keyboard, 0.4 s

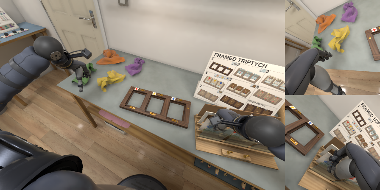R 312 469 229, 0 100 0, 24 0 97, 0, tips 15 40 124, 23 54 125, 6 54 125, -9 40 59, -21 40 53. L -280 388 423, 1 99 -15, 6 -15 -99, 96, tips 15 12 123, 21 -106 124, 4 -106 125, -13 -107 122, -28 -104 102. Base. Camera 614, 0 75 66, 100 0 0

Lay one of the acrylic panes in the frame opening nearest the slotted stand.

R> a40 r28 w3 k3 e1 ring 0 1 -1 little 0 1 -1
